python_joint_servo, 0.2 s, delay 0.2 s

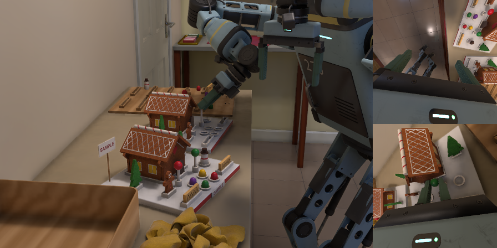R joints 124 25 -116 134 -134 97 163, 448 -136 86, 68 -22 -70, -61 -70 -38, 20. L joints 148 58 -101 118 -65 98 -81, 401 271 265, 0 0 -100, 64 -77 0, 110. Torso joints 434. Base. Camera 920 1105 501, -30 -89 -34, -95 32 -1
right.servo_j([2.161, 0.440, -2.025, 2.335, -2.345, 1.697, 2.838])
right.gripper.move(0.020)
left.servo_j([2.581, 1.015, -1.755, 2.055, -1.143, 1.712, -1.406])
left.gripper.move(0.110)
torso.move(0.434)
base.move(0.000, 0.000, 0.000)

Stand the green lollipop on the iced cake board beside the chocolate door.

right.servo_j([2.125, 0.432, -2.049, 2.318, -2.389, 1.694, 2.850])
right.gripper.move(0.018)
left.servo_j([2.581, 1.014, -1.755, 2.054, -1.143, 1.712, -1.406])
